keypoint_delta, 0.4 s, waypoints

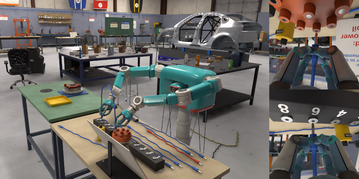R -231 685 1661, -41 75 -52, 16 -51 -85, 7, tips 0 -5 119, 5 0 119, 0 15 121, -17 0 122. L -101 655 1407, -67 71 -20, 71 55 -44, 6, tips 0 5 120, 4 0 120, 0 -14 122, -18 0 122. Base. Camera 803, 1 28 96, 100 -2 0

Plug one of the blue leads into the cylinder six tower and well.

R500510499501496495499503506t500511492i480500485m497477486r526498483 L500510500495496504503502499t500486490i478500482m497523485r529503481 B500500500
